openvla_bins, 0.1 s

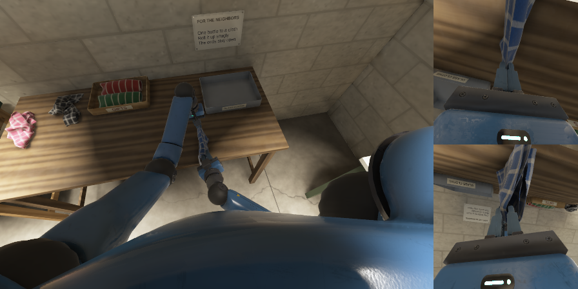R -49 46 766, -25 -56 79, -86 50 9, 13. L -92 -100 852, 14 45 88, -97 24 3, 5. Base. Camera 836, 0 -48 -88

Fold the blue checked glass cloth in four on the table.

133 127 127 127 123 138 22 132 126 126 127 123 131 12 128 128 128
